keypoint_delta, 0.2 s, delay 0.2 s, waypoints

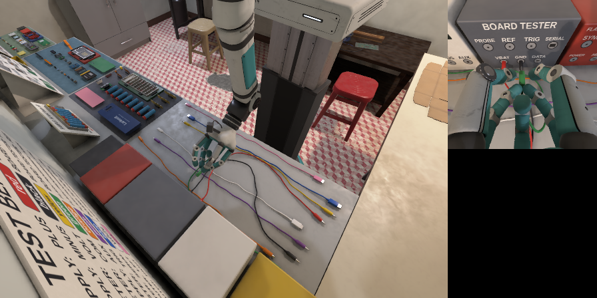R -80 567 356, -55 56 -62, -14 67 73, 23, tips 0 -29 146, 28 -9 147, 5 7 147, 12 -17 93, -7 -3 146. Base. Camera 669, -2 80 60, 100 3 0

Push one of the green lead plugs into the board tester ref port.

R496500453496505506499499500i500500500m499499498r500500500l503501498 B500499500
